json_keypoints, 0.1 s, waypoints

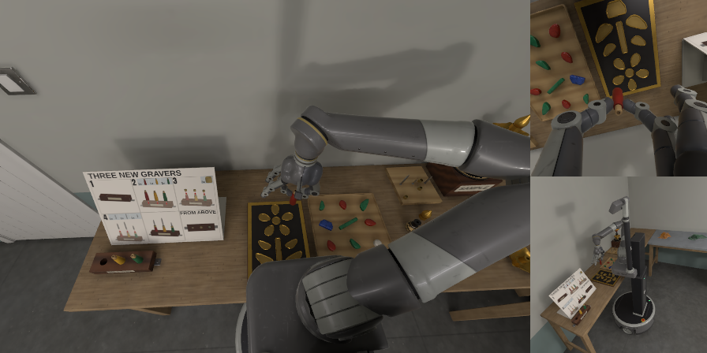R 377 16 219, 2 4 -100, 35 93 5, 13, tips 0 -20 175, 30 95 177, 0 16 178, -30 95 177. Base. Head -6 54. Camera 12 149 834, 58 -6 -81, -10 -100 0
{"arm": {"points": [374.1, 11.6, 339.2, 371.2, 1.0, 218.6, 382.8, 31.7, 220.1], "thumb": [0.0, -20.1, 175.5], "index": [30.3, 94.5, 176.5], "middle": [0.0, 16.1, 177.5], "ring": [-30.3, 94.5, 176.5]}, "base": [0.0, 0.0, 0.000], "head": [-0.099, 0.948]}

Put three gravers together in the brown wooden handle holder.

{"arm": {"points": [338.7, 133.4, 349.1, 337.9, 130.6, 228.7, 340.3, 150.8, 229.9], "thumb": [0.0, -12.6, 172.8], "index": [30.3, 94.2, 176.7], "middle": [0.0, 5.5, 173.2], "ring": [-30.3, 94.2, 176.7]}, "head": [-0.113, 0.931]}
